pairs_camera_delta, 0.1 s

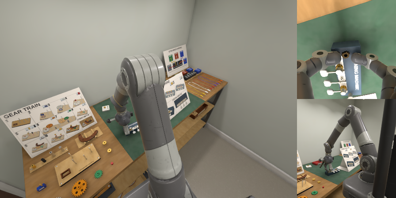R -164 215 866, 0 76 65, -38 -60 70, 17, tips 0 -22 158, 30 123 158, 0 19 160, -30 123 158. Base. Camera 766, 0 -76 -65

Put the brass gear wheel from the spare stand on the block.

position x=+0 y=-16 z=-9 rotation rx=+0.0 ry=+0.8 rz=+0.6 grip=-1 thumb thumb_x=+0 thumb_y=+1 thumb_z=+0 index index_x=+0 index_y=+1 index_z=-1 middle middle_x=+0 middle_y=+1 middle_z=+0 ring ring_x=+0 ring_y=+1 ring_z=-1 | base forward=+0 left=+0 turn_left=+0.0
